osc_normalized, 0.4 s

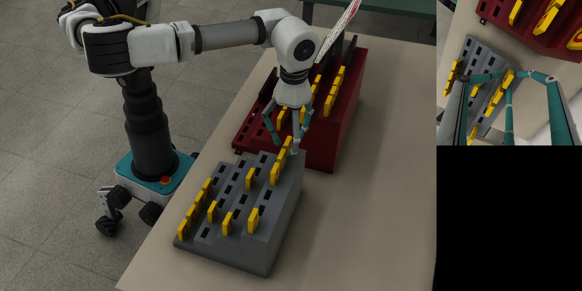R 655 -170 963, 0 0 -100, 99 15 0, 40, tips 0 -26 200, 23 13 200, -23 13 200. Base. Camera 985 -941 1772, -41 59 -70, 85 53 -5

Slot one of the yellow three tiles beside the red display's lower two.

[0.000, 0.000, 0.000, 0.000, 0.000, 0.000, 0.70, 0.000, 0.038, 0.011, -0.052, -0.030, 0.000, 0.051, -0.030, 0.000, 0.000, 0.000, 0.000]
